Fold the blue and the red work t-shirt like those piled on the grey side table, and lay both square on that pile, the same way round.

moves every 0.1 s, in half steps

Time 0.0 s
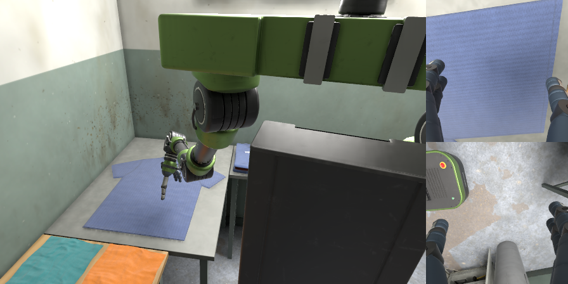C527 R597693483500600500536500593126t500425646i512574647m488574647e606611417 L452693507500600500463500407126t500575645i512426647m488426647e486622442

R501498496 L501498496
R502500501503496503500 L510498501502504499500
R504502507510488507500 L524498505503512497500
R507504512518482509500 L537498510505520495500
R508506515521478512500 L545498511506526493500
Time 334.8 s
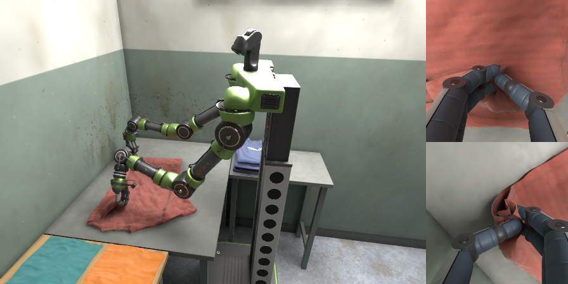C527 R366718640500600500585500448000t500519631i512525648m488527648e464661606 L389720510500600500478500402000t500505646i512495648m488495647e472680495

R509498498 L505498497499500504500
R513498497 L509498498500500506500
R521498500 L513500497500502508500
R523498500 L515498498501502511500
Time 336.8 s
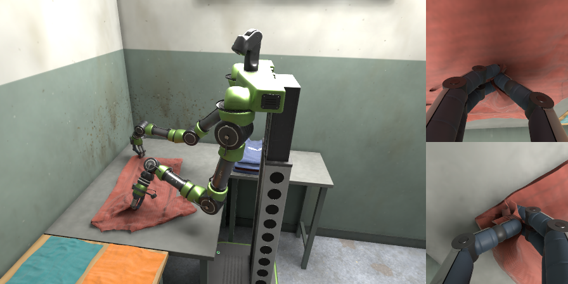C527 R376727641500600500585500448000t500519631i512525648m488527648e473671605 L404726510466594505471494404000t500505646i512495648m488495647e503694485

hold
hold
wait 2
R498496499 L504498499
R494494500
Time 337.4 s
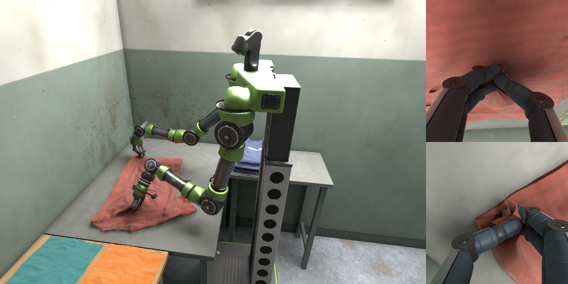C527 R376727641500600500585500448000t500519631i512525648m488527648e474671605 L405726510466594505471494405000t500505646i512495648m488495647e503695485

R487492501 L507500498
R483490501 L509500498
R479490502 L511500499
R477492502 L511500499
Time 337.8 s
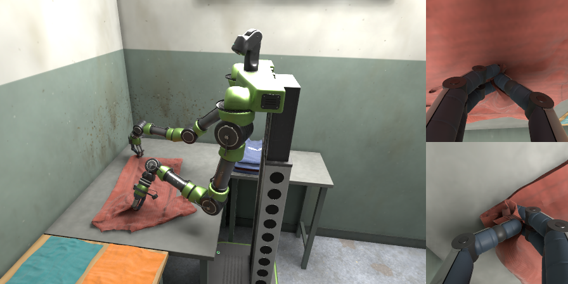C527 R373726641500600500585500448000t500519631i512525648m488527648e471668606 L406727510466594505471494405000t500505646i512495648m488495647e504695485

R475496501 L511500499
R475498501 L513500497
R477502502 L513500497
R479502502 L511500497
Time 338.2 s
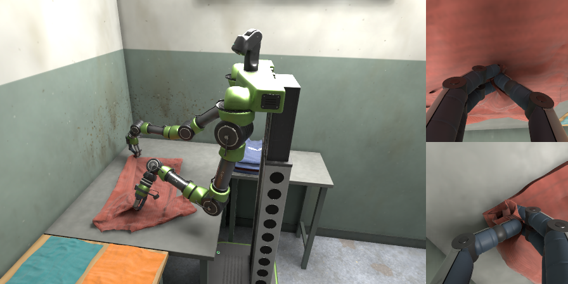C527 R368726642500600500585500448000t500519630i512525648m488527648e467663607 L407727510466594505471494405000t500505646i512495648m488495647e505695484

R483504501 L509500498
R487504501 L509500498
R492502500
hold
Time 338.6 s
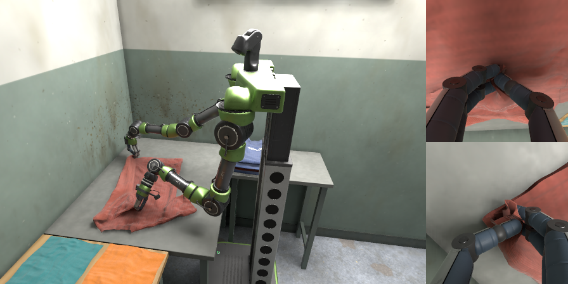C527 R366727642500600500585500448000t500519630i512525648m488527648e463659607 L408727510466594505471494405000t500505646i512495648m488495647e506695484

R500498500
hold
hold
hold
R504496499t500462515i500494499m500492499 L504498499t500473482i500523486m500521488
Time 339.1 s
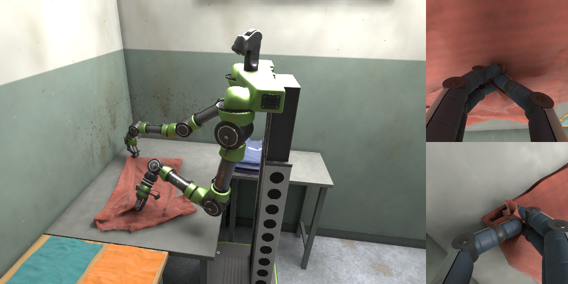C527 R366727642500600500585500448000t500519631i512525648m488527648e463658607 L408727510466594505471494405000t500505646i512495648m488495647e507695484

R506496500t500434514i500503498m500500498 L506498500t500492493i500505494m500503495
R511494499t500435511i500507499m500504499 L511496499t500516499i500485498m500484499
R511494497t500470502m500508500 L513496499t500523500i500479499m500481500
R513492497t500499499 L517494499t500528501i500475500m500475501
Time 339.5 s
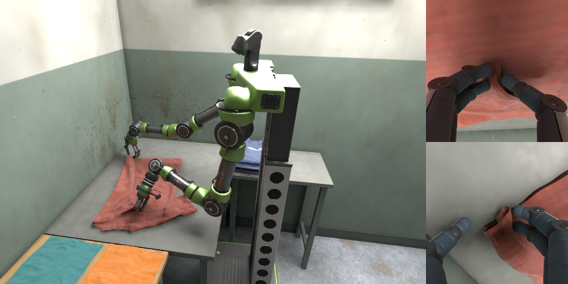C527 R367727642500600500585500448055t500458645i512529646m488529647e464660607 L410727510466594505471494405022t500520645i512481646m488482646e507695483

R513492497t500510500m500503500 L519494497t500516501i500484501m500484501
R513490497t500508500 L521494498t500506500i500493500m500492500
R511488497 L521494498500502500500i500499500m500499500
R511486497t500502500 L521492498
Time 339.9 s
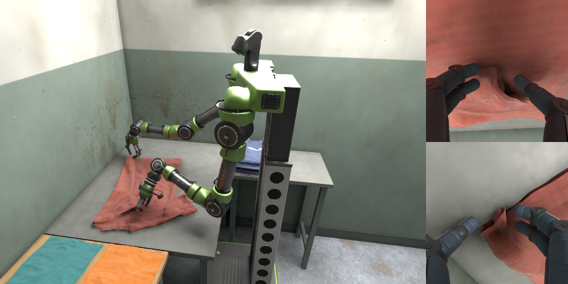C527 R368725642500600500585500448047t500467645i512530646m488531647e466662607 L413726510466594505470494405043t500531645i512470646m488470646e509696482

R511486499 L519492499498504499500
R509486498 L517492499
R507486498 L517494499498504501500
R504486499 L515494498
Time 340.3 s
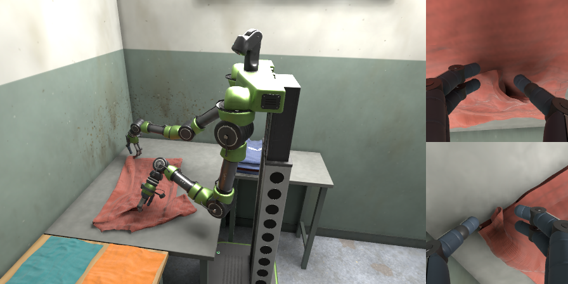C527 R369724642500600500585500448047t500467645i512531646m488531647e467664607 L415725510466594504469493405043t500531645i512470646m488471646e511696481

R504488499 L513492497
R506484500 L513486499500504500500
R509478498499502502500 L512478501498506499500
R513468499 L514466502497508497500
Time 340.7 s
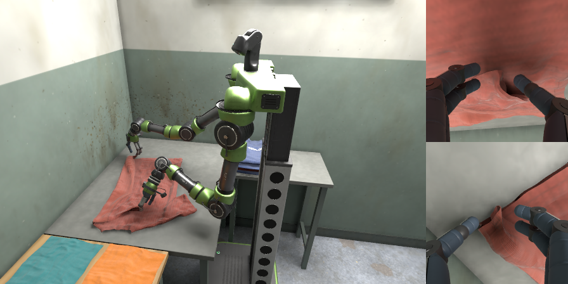C527 R370721642499600500585501448046t500467645i512531646m488531647e468664606 L417723510466594505467492406043t500531645i512470646m488471646e513696481

R515460500501502504500 L518458503497510497500
R516452500501502504500 L520450504497510497500
R516448500501504504500 L522446504497512497500
R519448499501504504500 L522444504496512499500
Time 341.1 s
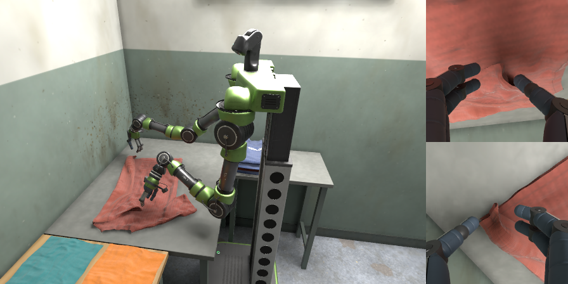C527 R372714642497600500584503446046t500467645i512531646m488531647e470667606 L420715510468595505461491408043t500531645i512470646m488471646e513696481

R517452499501504504500 L522448504494512498500
R515458500 L520454504496510499500
R513464499 L516462502497508497500
L512474501
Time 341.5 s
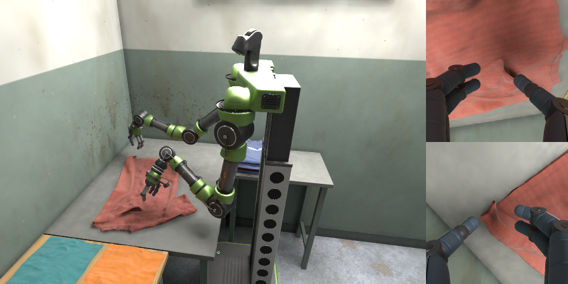C527 R374708642495600501584504445046t500467645i512531646m488531647e472669606 L423708511469595504456490411043t500531645i512470646m488471646e512696482

hold
hold
R502496499499500502500
hold
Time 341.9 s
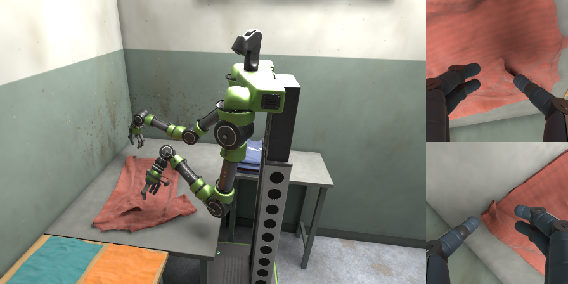C527 R374707642495600500584505445046t500467645i512531646m488531647e472669606 L423707511469595504456490411043t500531645i512470646m488471646e512696482

hold
hold
R502496499 L501498498
R502488499e496486499 L501490498e498490501
R502472499e496470499 L501474498e498474501
